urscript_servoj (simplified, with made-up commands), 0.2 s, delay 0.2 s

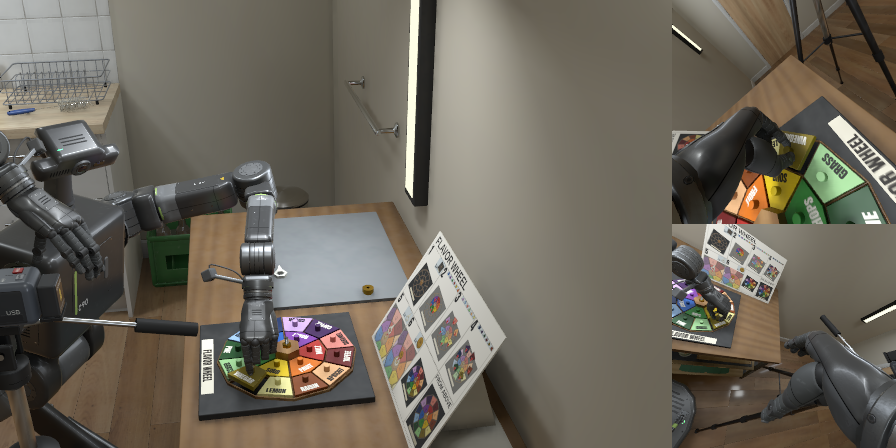R joints 165 64 -81 114 119 -115 58, 266 -275 394, -1 1 -100, 100 0 -1, 96, tips 15 -12 123, 21 106 124, 4 106 125, -13 107 122, -28 104 102. L joints 111 26 -103 99 100 -42 3, 486 -44 61, -2 -5 -100, -35 93 -3, 2, tips 16 -35 124, 17 -57 126, 7 -45 62, -10 -43 56, -22 -42 51. Torso joints 185. Base. Camera 1021 -1233 997, -25 87 -43, 96 28 -1
right: servoj([2.8765, 1.1154, -1.4079, 1.9972, 2.0717, -2.0129, 1.0196])
right: rq_move(0)
right: set_thumb([0.015, -0.012, 0.123])
right: set_index([0.021, 0.106, 0.124])
right: set_middle([0.004, 0.106, 0.125])
right: set_ring([-0.013, 0.107, 0.122])
right: set_little([-0.028, 0.104, 0.102])
left: servoj([1.9417, 0.4477, -1.7913, 1.7326, 1.7459, -0.7331, 0.0506])
left: rq_move(251)
left: set_thumb([0.016, -0.035, 0.124])
left: set_index([0.017, -0.057, 0.126])
left: set_middle([0.007, -0.045, 0.062])
left: set_ring([-0.010, -0.043, 0.056])
left: set_little([-0.022, -0.042, 0.051])
set_torso([0.185])
set_base([0.000, 0.000, 0.0000])

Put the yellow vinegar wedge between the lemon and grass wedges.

right: servoj([2.8758, 1.1178, -1.4082, 1.9985, 2.0713, -2.0129, 1.0186])
left: servoj([1.9127, 0.4651, -1.8044, 1.7395, 1.7230, -0.7037, 0.0434])
left: rq_move(255)
left: set_thumb([0.016, -0.040, 0.123])
left: set_index([0.017, -0.051, 0.124])
left: set_ring([-0.010, -0.043, 0.055])
set_base([0.000, 0.000, -0.0002])
